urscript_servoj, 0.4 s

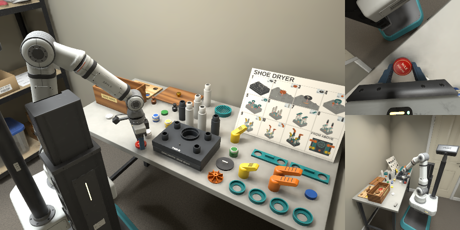R joints 115 3 135 0 42 -2, -83 -307 20, 0 0 -100, 92 -39 0, 50. Torso joints 305. Base. Camera -858 154 752, 64 -54 -55, -67 -74 -4
servoj([2.0060, 0.0562, 2.3479, -0.0024, 0.7316, -0.0382])
rq_move(138)
set_torso([0.305])
set_base([0.000, 0.000, 0.0000])

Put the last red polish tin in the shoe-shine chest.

servoj([1.9996, 0.0021, 2.3151, -0.0026, 0.8177, -0.0318])
rq_move(164)
set_base([0.000, 0.000, -0.0001])
